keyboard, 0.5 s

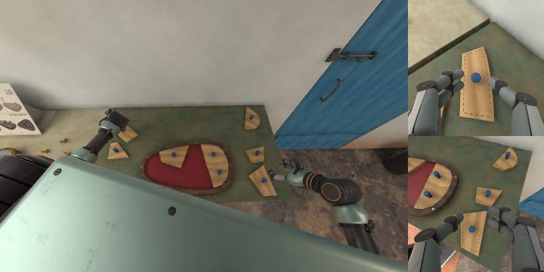R 310 615 204, -30 78 55, 88 0 47, 44, tips 0 -31 146, 12 30 147, -12 29 146. L -487 705 475, -46 79 40, 66 1 75, 43, tips 0 31 145, 12 -30 147, -12 -29 146. Base. Camera 776, 0 86 51, 100 0 0

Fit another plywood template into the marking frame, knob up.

R> x1 L> a7 f29 w7 i1 x19 thumb 0 -6 0 index 0 6 0 middle 0 4 0
